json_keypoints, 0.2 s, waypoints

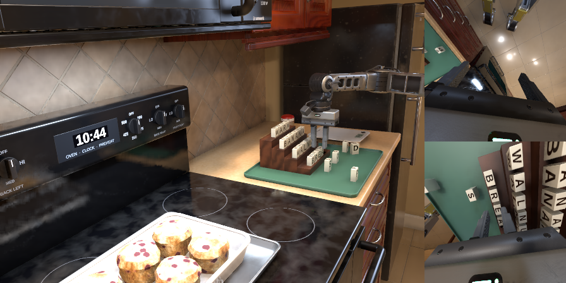R 378 -447 77, 0 0 -100, 65 -76 0, 26. L 280 -12 276, 0 0 -100, 0 100 0, 110. Camera 1006 612 470, -22 -93 -29, -97 25 -6
{"right": {"points": [378.0, -447.3, 197.4, 363.3, -429.6, 77.5, 392.9, -464.4, 77.4]}, "left": {"points": [279.8, -11.4, 396.2, 279.7, 53.4, 276.1, 279.9, -76.6, 276.3]}}

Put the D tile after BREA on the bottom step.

{"right": {"points": [350.7, -433.9, 202.4, 338.5, -414.5, 82.5, 363.2, -452.9, 82.4]}, "left": {"points": [279.6, -11.2, 396.2, 279.5, 53.6, 276.1, 279.9, -76.4, 276.4]}}
